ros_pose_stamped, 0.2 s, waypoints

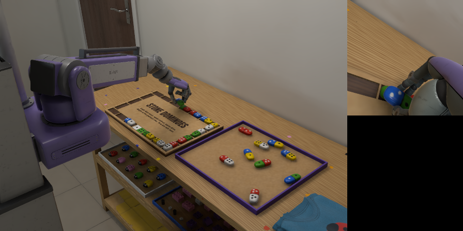R 625 188 69, 0 -1 -100, 95 -32 0, 24, tips 15 27 122, 24 66 123, 6 66 123, -8 29 65, -16 31 56. Base. Camera -303 -1089 883, 50 72 -49, 80 -60 -6
pose: {position: {x: 0.6250, y: 0.1878, z: 0.0687}, orientation: {x: 0.811, y: 0.585, z: -0.005, w: 0.005}}
gripper: {position: 0.0241}
thumb: {thumb_x: 0.0152, thumb_y: 0.0270, thumb_z: 0.1217}
index: {index_x: 0.0238, index_y: 0.0656, index_z: 0.1233}
middle: {middle_x: 0.0062, middle_y: 0.0665, middle_z: 0.1225}
ring: {ring_x: -0.0080, ring_y: 0.0286, ring_z: 0.0649}
little: {little_x: -0.0164, little_y: 0.0307, little_z: 0.0562}
base: {forward: 0.0000, left: 0.0000, turn_left: 0.000}

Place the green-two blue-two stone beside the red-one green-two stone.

pose: {position: {x: 0.6423, y: 0.2339, z: 0.0621}, orientation: {x: 0.736, y: 0.677, z: 0.000, w: 0.001}}
gripper: {position: 0.0093}
thumb: {thumb_x: 0.0164, thumb_y: 0.0391, thumb_z: 0.1181}
index: {index_x: 0.0228, index_y: 0.0581, index_z: 0.1215}
middle: {middle_x: 0.0060, middle_y: 0.0611, middle_z: 0.1207}
ring: {ring_x: -0.0083, ring_y: 0.0285, ring_z: 0.0639}
little: {little_x: -0.0160, little_y: 0.0306, little_z: 0.0571}
